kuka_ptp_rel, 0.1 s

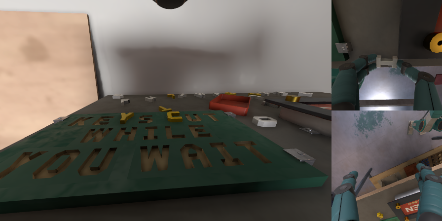R joints 110 137 -78 123 111 -92 -78, 287 -495 155, 0 -1 -100, 0 100 -1, 126, tips 0 -75 146, 12 74 147, -12 74 147. L joints 120 5 -74 75 -91 90 25, 378 -207 36, 0 -1 -100, 34 -94 1, 42, tips 0 30 145, 12 -29 147, -12 -29 146. Torso joints 388. Base. Camera 184 31 133, 88 32 -34, 34 -94 0

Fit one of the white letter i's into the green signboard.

L: PTP_REL {A1 0.57, A2 0.21, A3 0.52, A4 0.31, A5 0.47, A6 0.53, A7 0.27}
L: GRIP(27.0)
